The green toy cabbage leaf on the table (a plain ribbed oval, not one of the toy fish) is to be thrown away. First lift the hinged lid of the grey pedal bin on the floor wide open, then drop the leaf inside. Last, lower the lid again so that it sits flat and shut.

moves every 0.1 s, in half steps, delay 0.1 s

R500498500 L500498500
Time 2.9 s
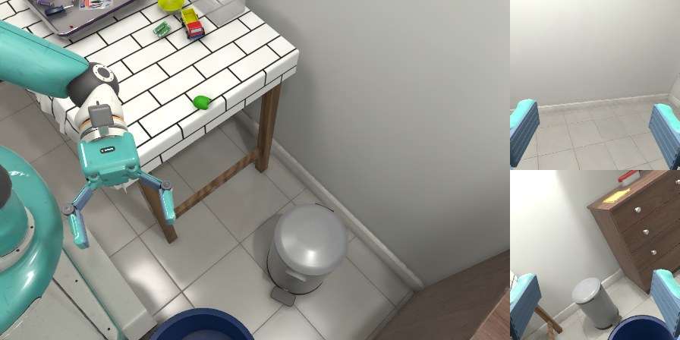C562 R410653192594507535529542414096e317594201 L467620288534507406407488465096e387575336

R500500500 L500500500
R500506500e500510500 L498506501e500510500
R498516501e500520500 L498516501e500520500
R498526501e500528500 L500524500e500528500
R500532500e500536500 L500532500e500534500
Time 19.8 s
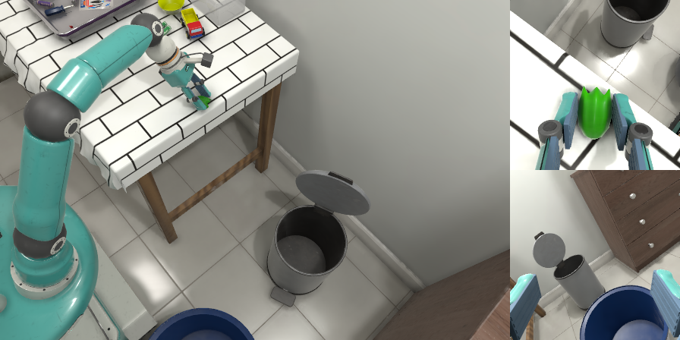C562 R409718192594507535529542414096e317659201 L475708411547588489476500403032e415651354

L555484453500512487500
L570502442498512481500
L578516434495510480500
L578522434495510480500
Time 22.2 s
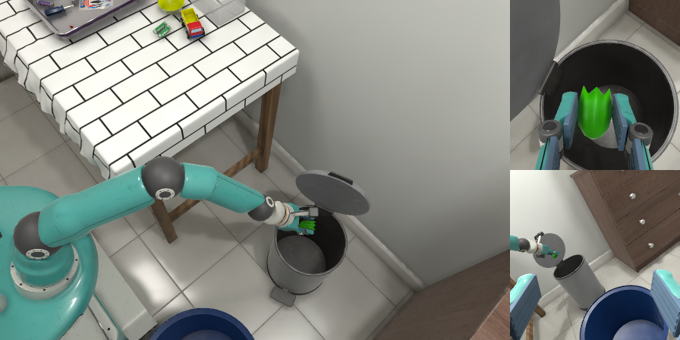C562 R409718192594507535529542414096e317659201 L555782350566574509494518402032e460689343

L528598494510482507500
L521596497511484506500
L513582500509486505500
L508562503505488502500
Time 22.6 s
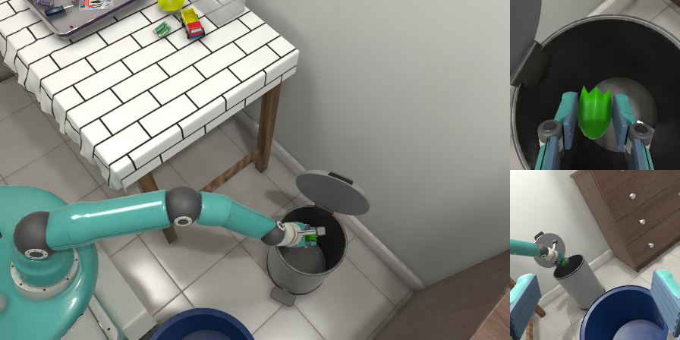C562 R410718192594507535529542414096e317659201 L560804348560577523504525403032e468711336

L504534505504494500500
hold
hold
hold
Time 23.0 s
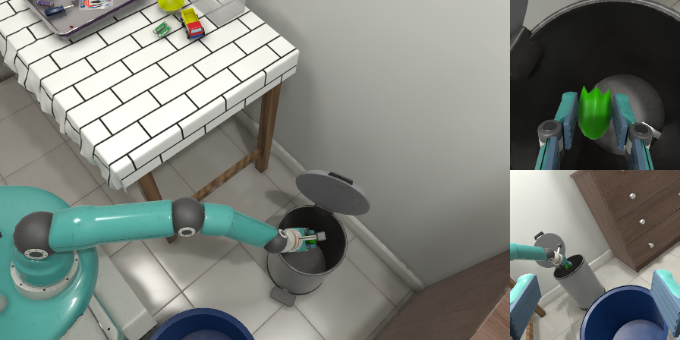C562 R409718192594507535529542414096e317659201 L561810349558577527508527404032e470721334

L500498500500500500528
hold
hold
hold
hold
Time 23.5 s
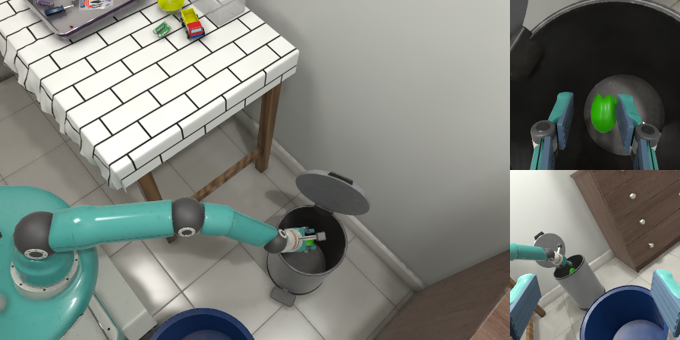C562 R410718192594507535529542414096e317659201 L561810349558577527508528404046e470722334

hold
hold
hold
L494468496501500497500
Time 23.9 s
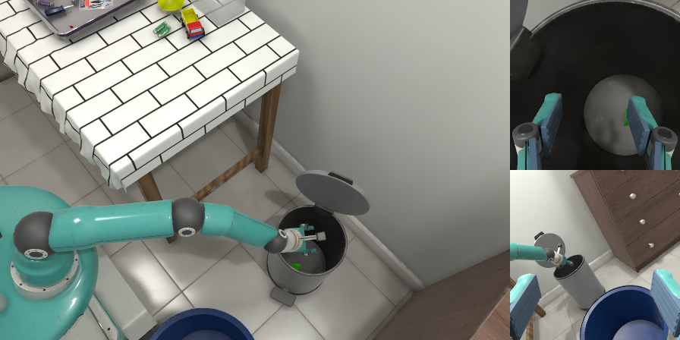C562 R410718192594507535529542414096e317659201 L561810349558577527508528404060e470722334

L485436491505500496500
L483408488507500492500
L484400490509500491500
L489392494511502491500
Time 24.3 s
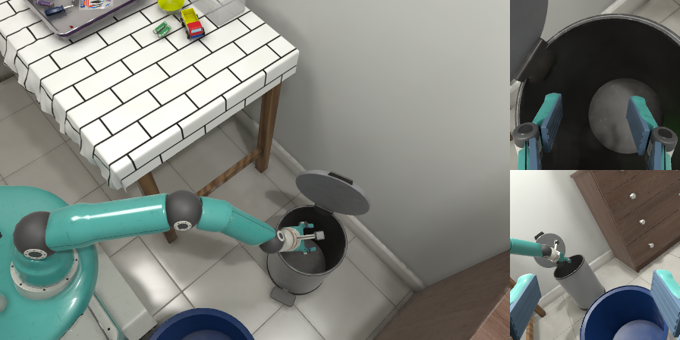C562 R410718192594507535529542414096e317659201 L559798347561573529509530405060e468708334

L492390497511502491500
L498390505511500491500
L506390513513502490500
L513394523513502490500
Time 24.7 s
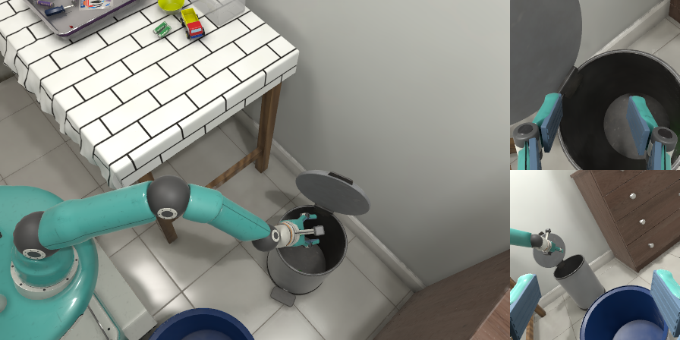C562 R410718192594507535529542414096e317659201 L557775346567566534511537408060e463690333

L519398533513502490500
L529406544513502490500
L539418557511500491500
L549434568511500491500
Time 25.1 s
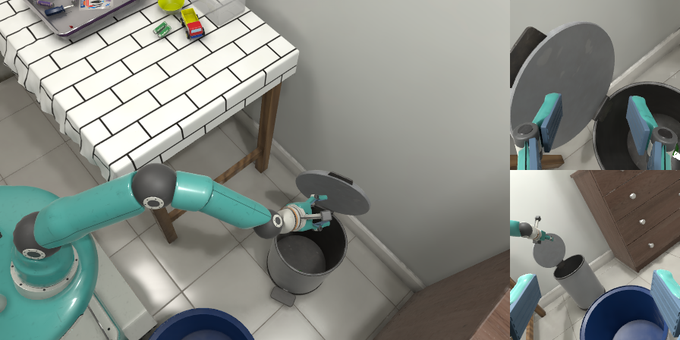C562 R409718192594507535529542414096e317659201 L562752353573557539512546412060e458681335

L551454573511502491500
L549478570507502492500
L544500559506502493500
L533520540
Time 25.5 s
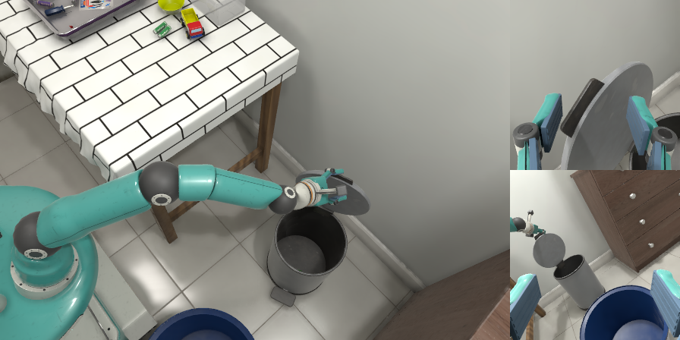C562 R409718192594507535529542414096e317659201 L573742369576549542514551415060e461688339

L524530524
L517528512
L510524507
hold
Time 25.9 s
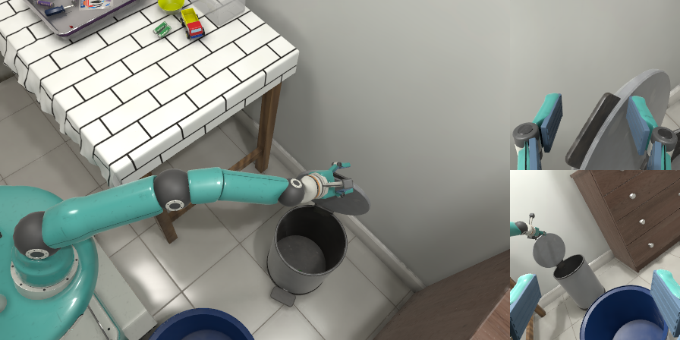C562 R410718192594507535529542414096e317659201 L578748375577547543515552416060e465699341

L503502501
hold
hold
L488498483509504505500
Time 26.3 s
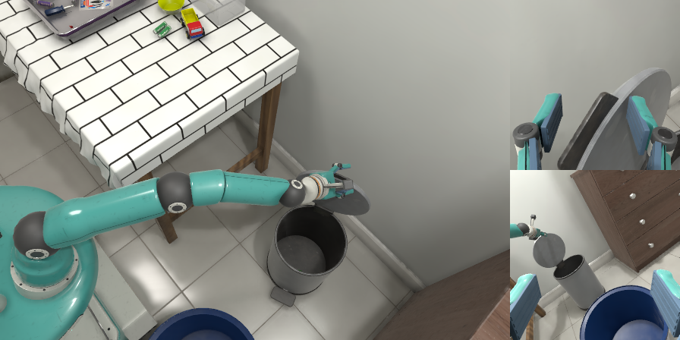C562 R410718192594507535529542414096e317659201 L579750375577547543515552416060e466702341

L476500462515508509500
L465502443521512512500
L456510432525516515500
L453516425525516515500
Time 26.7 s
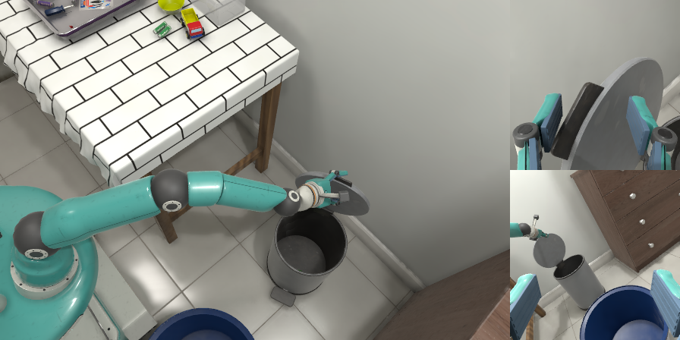C562 R410718192594507535529542414096e317659201 L574750368577547543507561421060e464694338

L453522425522514514500
L453530427521514512500
L454536429519512513500
L458542431518510511500
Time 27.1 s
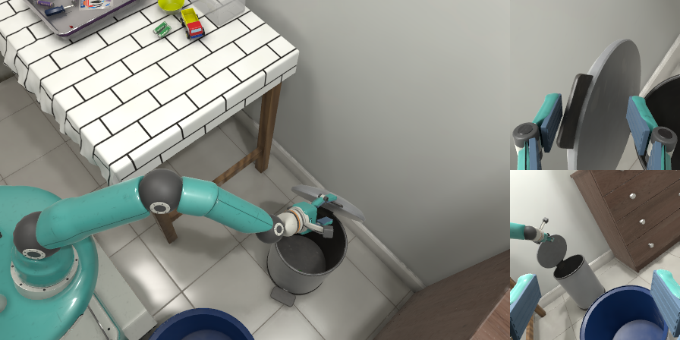C562 R410718192594507535529542414096e317659201 L564756351577547542491574434060e461686333

L463548433518512511500
L469558437517512512500
L475562441516510510500
L480570447516510510500
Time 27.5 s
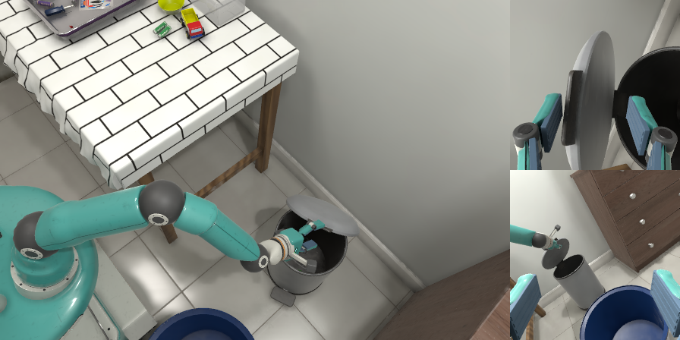C562 R409718192594507535529542414096e317659201 L556767336577548542479581446060e462687327

L483576453514510511500
L488578459513510509500
L491576467515510509500
L494570477515508509500
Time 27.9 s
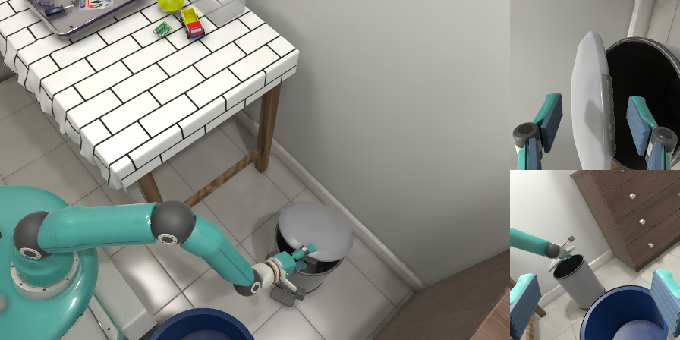C562 R409718192594507535529542414096e317659201 L552783325576549542469585458060e467698320

L495560485511508506500
L498546490509506505500
L499536494507504506500
L500528496504504505500
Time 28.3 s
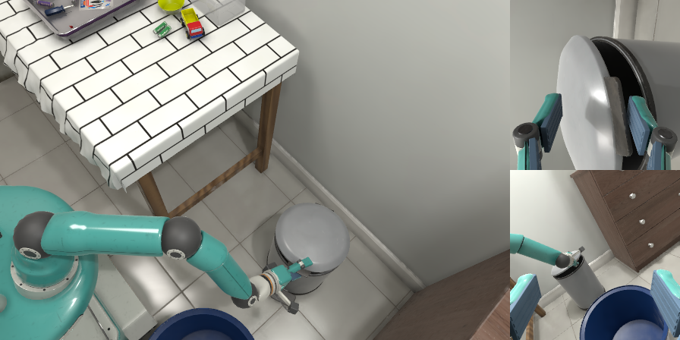C562 R410718192594507535529542414096e317659201 L551798321576549542462587468060e470710316

L501522497503504503500
L500516500503504501500
L500512500503502501500
L500508500503502501500
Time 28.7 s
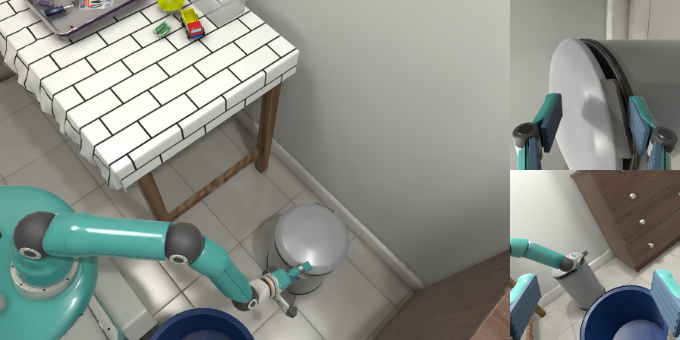C562 R410718192594507535529542414096e317659201 L551804320576550542459587472060e470715315

L500506500503502501500
L500506500
L501506502501500502500
L501506502503502501500
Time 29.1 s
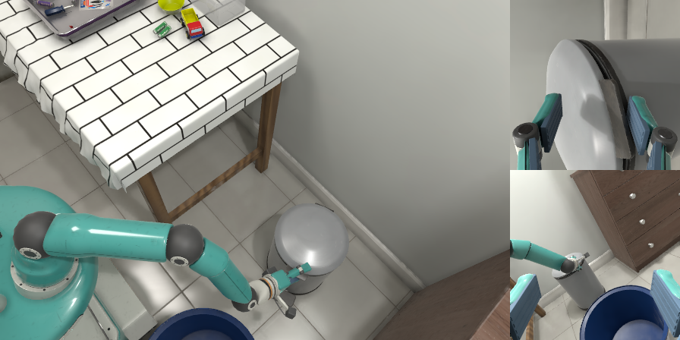C562 R410718192594507535529542414096e317659201 L551806320576550542458587474060e470717315

L500506500503502501500
L500506500
L502506499501502502500
L502506499
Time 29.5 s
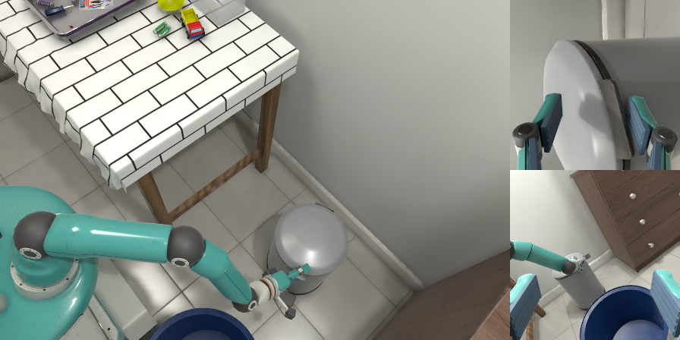C562 R410718192594507535529542414096e317659201 L551808320576550542457587475060e470719315

L497506499500500500500
L485496491
L471482485
L459468477
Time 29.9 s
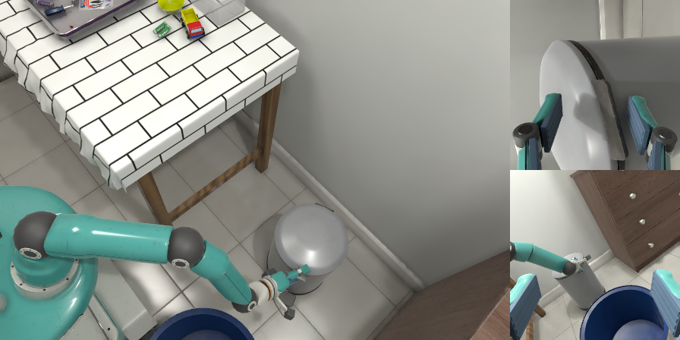C562 R410718192594507535529542414096e317659201 L550809319576550542456587476060e470720314

L450462472
L447456469
L448454473
L456460476
